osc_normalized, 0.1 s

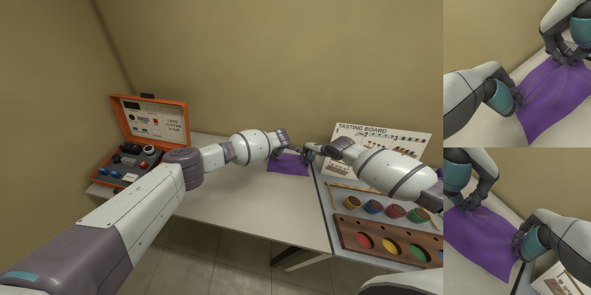R 660 -545 851, 0 -1 -100, 99 -10 0, 0, tips 24 49 151, 30 69 153, 5 60 154. L 713 -382 852, 0 1 -100, -90 44 0, 0, tips 20 -41 152, 28 -60 154, 6 -63 152. Base. Head -5 45. Camera 143 -7 1524, 70 -6 -71, -9 -100 0

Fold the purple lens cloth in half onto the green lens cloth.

[0.002, 0.000, 0.023, 0.000, 0.000, 0.000, 1.00, 0.000, 0.000, 0.000, 0.000, 0.000, 0.000, 0.000, 0.000, 0.000, 0.000, 0.000, 0.022, 0.000, 0.000, 0.000, 1.00, 0.000, 0.000, 0.000, 0.000, 0.000, 0.000, 0.000, 0.000, 0.000, 0.000, 0.000, 0.000, 0.000, 0.000]
